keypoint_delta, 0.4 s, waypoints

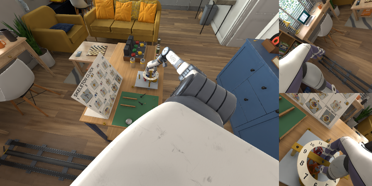R 96 663 666, -2 100 -4, -99 -1 13, 14, tips 14 31 124, 23 60 126, 6 60 125, -10 43 56, -22 41 51. L -477 245 113, 0 100 0, 78 0 -62, 96, tips 15 12 123, 21 -106 124, 4 -106 125, -13 -107 122, -28 -104 102. Base. Head -52 55. Camera 767, 0 82 57, 100 0 0

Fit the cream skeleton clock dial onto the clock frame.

R500504500486499502514499498t500508498i499496499m501497499r500500500l501499501 L500500500 B500500500
